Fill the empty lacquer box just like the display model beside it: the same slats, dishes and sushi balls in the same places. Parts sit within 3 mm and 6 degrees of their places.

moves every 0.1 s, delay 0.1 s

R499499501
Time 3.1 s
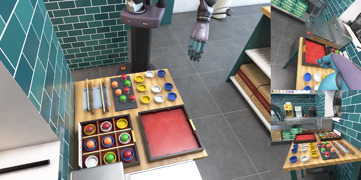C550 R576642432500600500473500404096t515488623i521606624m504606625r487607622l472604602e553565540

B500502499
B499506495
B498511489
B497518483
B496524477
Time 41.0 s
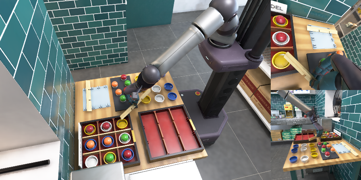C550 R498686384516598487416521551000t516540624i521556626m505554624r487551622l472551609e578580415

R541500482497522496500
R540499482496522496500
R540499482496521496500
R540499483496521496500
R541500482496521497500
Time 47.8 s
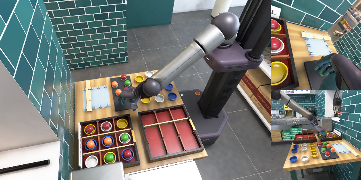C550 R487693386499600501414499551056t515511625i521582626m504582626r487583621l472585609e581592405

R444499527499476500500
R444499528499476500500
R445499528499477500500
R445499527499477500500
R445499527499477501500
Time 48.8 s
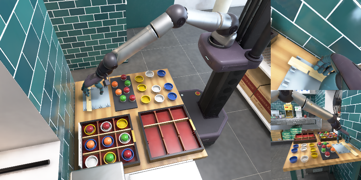C550 R440694407501600501401501486056t515511625i521582626m504582626r487583621l472585609e543602442

R483511510
R493506505499498501500
hold
hold
hold
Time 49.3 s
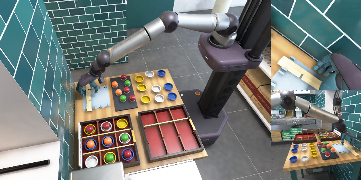C550 R434697411500600500402500479056t515511625i521582626m504582626r487583621l472585609e537613449

R501507500
R500515499
R501519499
R501516500
R501510501
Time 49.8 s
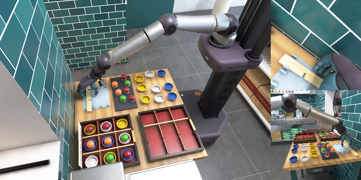C550 R434702411500600500402500479056t515511625i521582626m504582626r487583621l472585609e537616449

R501506501
hold
hold
hold
Rt500512500i500488500m500488500r500488500l500488500
hold
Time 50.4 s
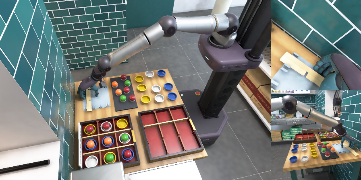C550 R434704410500600500402500479056t515511625i521582626m504582625r487583621l472585609e537618449

Rt500511500i500488500m500487500r500488500l500488500
Rt500511500i500487500m500487500r500501500l500488500
Rt500511500i500494500m500495500l500495500
Rt500505500i500493500m500494500l500494500
R501499501t500502499i500497499m500499499r501500500l500499500
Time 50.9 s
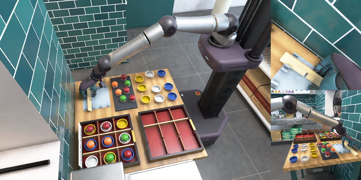C550 R434704410500600500402500479020t515528625i521564626m504563626r487573622l472566609e537618449

R501495501t500504498i500495499m500497499r500499500
R501493501500499500500t500506498i500495498r500499500l501499500
R501492501500497500500t500506499m500498500r500499500
R501493501500496500500t500505499i499497499m500498500r500499500l500499500
R501496501500496500500t500499501i500499501m500497500r500495500l500495500
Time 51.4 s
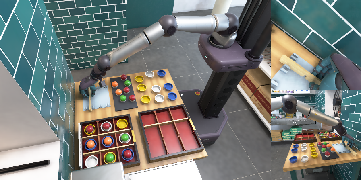C550 R434703410500600500402500478009t515535623i521558624m504560625r487574622l473565609e537617449

Rt500499501m500496500r500495500l500495500
Ri500498501m500496500r500495500l500494500
Rt500502501i500496501m500496501r500495500l500494500
Ri500495500m500496500r500495500l500494500
Rt500503500i500495499m500495500r500495500l500495500
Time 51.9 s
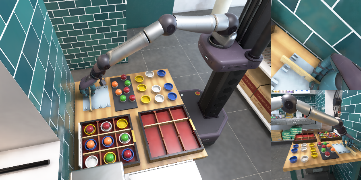C550 R434702410500600500403500475004t515536624i521556626m504555625r488567622l473558609e537617450

Rt500502499m500499499r500491500l500494500
R501498501t501508497i499495498m500499499r500484500
R501492501t501514495i499493497m500498498
R501484501t501515495i499491497m500497498
R501474501m500496498r501496498
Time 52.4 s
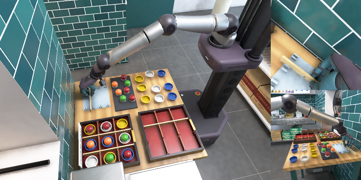C550 R434702410500600500403500475001t515537624i521553626m504554625r487552623l473550610e537617450

R502468501m500497499r501495498
R502474501t501513495i500490496r501497499
Rr500498499
hold
hold
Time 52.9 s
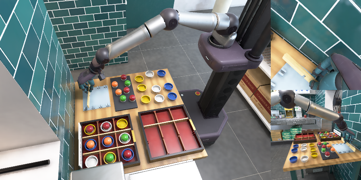C550 R434692410500600500403500475000t516538624i522554626m504552625r487550622l473550610e538610451

R511490495500504499500
R522482488500508498500
R536480478500514497500
R545486473500518496500
R550494471500521495500e529471460
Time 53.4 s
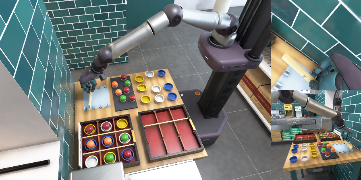C550 R439688407502600500402502482000t516538624i522553626m504552625r487550622l473550610e541602447

R551497470500522495500e530477460
R551499470500522494500
R552499470500522494500
R552499470500521494500
R552499470499521495500
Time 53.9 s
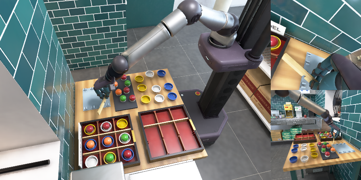C550 R461687394509600498401509513000t516538624i522553626m504552625r487550622l473550610e554591430

R552498470499521495500
R552499470498522495500
R552499470498522495500t499513495m501499499r501497499
R552499470498522495500
R553499469498521495500
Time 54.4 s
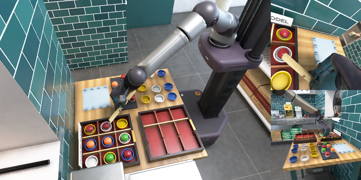C550 R482687381514599491411517543000t516538624i522553626m504552625r487550622l473550610e567588418

R552499470497521495500
R552499470497521496500
R552499471496522496500
R553499470496522496500
R553499470496522496500
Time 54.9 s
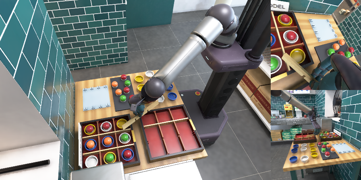C550 R504686367516597482430524567000t516538624i522553626m505553624r487550622l473550610e578587410

R553499470496521497500
R552500471496521497500
R551501472495521497500
R549504473496520497500
R540509479497515498500m500499500r501496498
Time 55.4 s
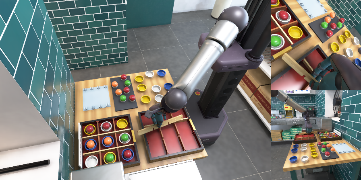C550 R526687354513595471455531584000t516538624i522553626m505553624r487550622l473550610e587586405

R528513485498509499500
R515511493
hold
hold
hold
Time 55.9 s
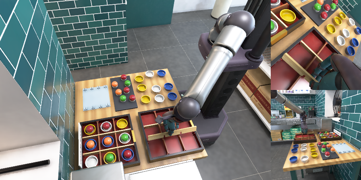C550 R537691348510594467468534588000t516538624i522553626m505553625r488549622l473550610e591589402

R501502500
R501505500
R500508500
R500508500
R499506500
R499503500500500501500
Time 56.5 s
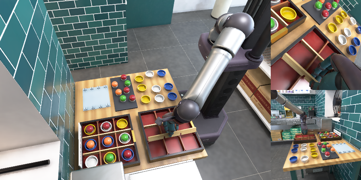C550 R537693347510594467468535588000t516538624i522553626m505553625r488549622l473550610e591590401

R499502501500500502500
R500502502500500503500
R501502503
R502501503500500502500
R502500503504500502500
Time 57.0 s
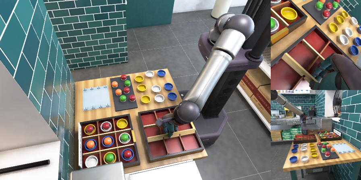C550 R537695347508594467467534588000t516538624i522553626m505553625r488549622l473550610e592591400

R502500501509500503500
R502500498515500503500
R502501495519500504500
R502501495519500504500
R502501495517500504500
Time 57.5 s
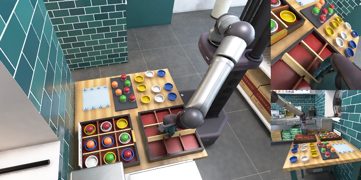C550 R537695347505598480466520592000t516537624i522553626m505553625r488549622l473550610e593598396

R502502496515500503500
R502502497513500503500t499513496i498490496m499500500
R502501498
R501500500504500501500
R501499501
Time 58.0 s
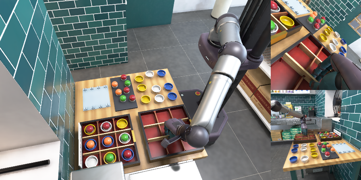C550 R537696346500600502465498594001t516538624i521553626m504553625r488549622l473550610e592615392

hold
hold
R501504501
R501508501
R501511501
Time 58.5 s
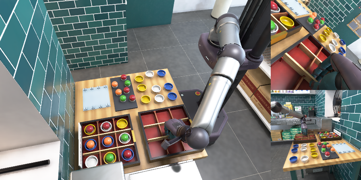C550 R537696346500600503465497594001t516538624i521553626m504553625r488549622l473550610e592617391

R501510502
R501506502
hold
Rm501497498
hold
hold
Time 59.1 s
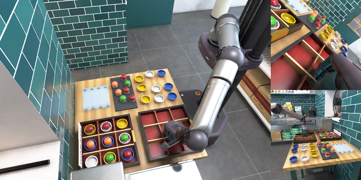C550 R537700346500600503465497594000t515537624i521553626m504552624r488549622l473550610e592619391

Rt499507498i500495498m500499500r500498499
Rt500501500i500501500m499500500r500501500
Rt500498500i500502500m499503500r500502500l500502500
Rt500496500i500504500m500505500r500505500l500505500
Rt500492499i500512500m500510500r501511500l500511500
R501499501t500492500i500509500m500509501l500514500
Rt500497500m500506501r500509500
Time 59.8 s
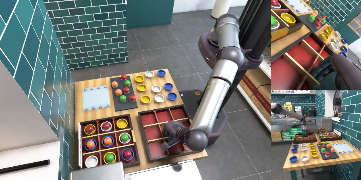C550 R537700346500600503465497594015t515531624i521562626m504560624r488557622l473557610e592619391

Rr499505500l500507500
R501490502
R501474503i500499500
R500466512500499500500t500489500i500511500m500512500r500510500l500511500
R498470528500497500500t500477500i500523499m500519500r500524500l498522500
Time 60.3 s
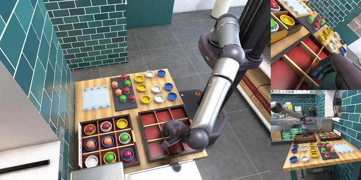C550 R537696346500600503465497594020t515529624i521564626m504564625r487564622l473567610e592617391

R497481545500495500500t500467500i500533500m500533500r501527501l498529496
R497490557499493500500t500471499i500528499m500528501r500532499l499525493
R497495564499492500500t500480498m500522499l502512495
R497498567499492500500t500490498i500508498l501508496
R497499568499492500500e507455524
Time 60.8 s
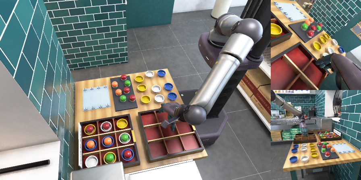C550 R535690366500600501457499590096t515491624i521603625m504603626r487605622l472600604e598593397

R496499569499492500500e505461524
R496499568500492500500e503465524
R496499566500492500500e504471522
R497499561500493500500
R497501551500495500500
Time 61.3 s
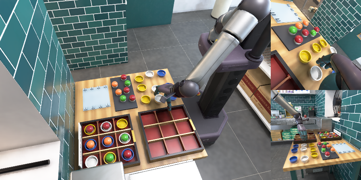C550 R533690393500600500447500585096t515488623i521605624m504606625r487606621l472603603e601576407

R498502539500497500500
R499503523
R500501511
hold
R501499501500500500500
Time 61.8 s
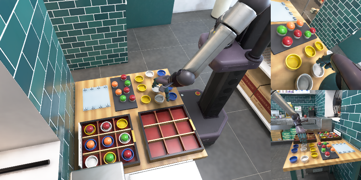C550 R532690406500600500444500583096t515488623i521605624m504606625r487606621l472603603e601571411

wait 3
Ri499500500m500485500r500494501l499500500
Ri497500500m501457488r500465498l501483506
Ri495500500m502443464r502438473l505452500
Rm502459456r503446452l507439473
Rm502482467r502473450l504458453
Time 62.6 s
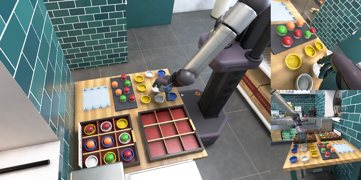C550 R532690406500600500444500583076t515488623i517606624m505552601r488554607l476566610e601571412

Rr501495471l502486461
Rm500498493
Rl500500493
Rt500504501i500498501m500500497l500501496
Rt499516501i499488501
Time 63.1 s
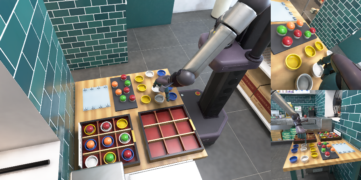C550 R532690406500600500444500583071t515488623i516604624m506543575r490540567l478538562e601571412

hold
Rt500507501i500489500
Rt500503500i500496500
Rt500506500i500497500m500500499r500500499l501500499
Rt500501500i500499500m500500499l501500500
